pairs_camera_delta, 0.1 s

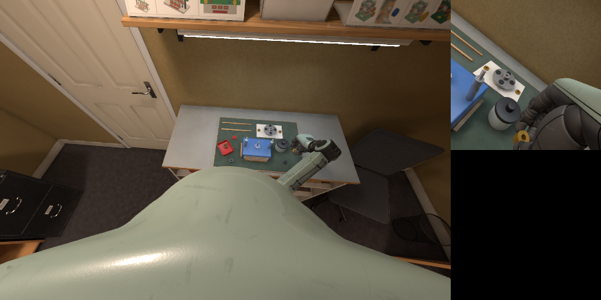R 397 1 853, 1 47 88, 9 -88 47, 11, tips 20 40 148, 31 71 150, 8 69 149, -13 49 70. Camera 915, 0 -47 -88

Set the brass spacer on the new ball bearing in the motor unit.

position x=-47 y=-27 z=-12 rotation rx=-0.1 ry=-0.4 rz=+0.1 grip=-11 thumb thumb_x=+2 thumb_y=+14 thumb_z=-4 index index_x=-2 index_y=-8 index_z=-3 middle middle_x=+0 middle_y=-6 middle_z=-2 ring ring_x=+0 ring_y=+1 ring_z=-2
